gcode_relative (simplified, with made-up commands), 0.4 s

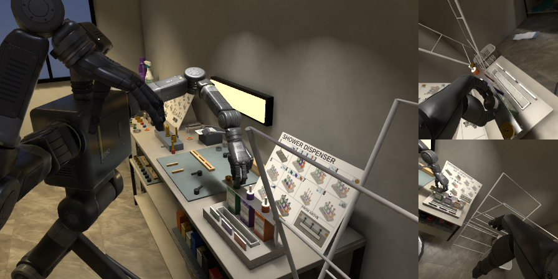R 322 -344 548, 0 0 -100, 89 45 0, 96, tips 15 -12 123, 21 106 124, 4 106 125, -13 107 122, -28 104 102. L 462 159 172, 0 1 -100, -52 86 0, 29, tips 16 -25 124, 24 -68 126, 6 -69 125, -10 -43 56, -22 -42 51. Base. Camera 596 -845 736, -21 90 -37, 98 22 -2

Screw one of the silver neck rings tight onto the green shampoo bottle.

T1 G91 G1 X0.0 Y0.3 Z0.1
T2 G91 G1 X0.4 Y0.5 Z-0.3 A0.2 B0.2 C-32.0 S13.4
T2 M100 (thumb) -0.5 -2.6 -1.0
